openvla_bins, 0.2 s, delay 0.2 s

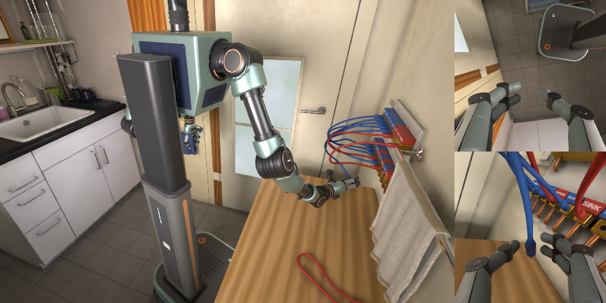R 554 131 1028, 86 -21 46, 43 -16 -89, 32, tips 0 -25 146, 12 24 146, -12 24 146. L -208 -37 1365, 2 86 51, -53 44 -73, 29, tips 0 24 146, 12 -23 147, -12 -23 146. Base. Camera 1523, -2 -86 -51

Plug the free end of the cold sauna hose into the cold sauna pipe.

128 128 128 128 128 128 35 128 130 128 128 126 128 128 126 128 128 128 128 128 128 128 59 128 128 128 128 128 128 128 128 128 128 128 128
